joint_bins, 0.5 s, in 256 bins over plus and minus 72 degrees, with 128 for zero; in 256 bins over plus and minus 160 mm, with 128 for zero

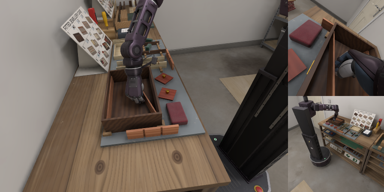R joints 76 43 -122 76 113 -30 -40, 473 -211 893, -20 -18 -96, 49 83 -26, 0, tips 13 36 104, 20 43 105, 5 42 105, -8 34 51, -18 34 46. Torso joints 829. Base. Camera 594 214 1319, -22 -70 -68, -93 36 -7

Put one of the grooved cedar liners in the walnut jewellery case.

128 134 127 143 107 132 148 0 129 134 126 127 125 127 128 125 126 128 129 127 128 128 127 129 128 128 128
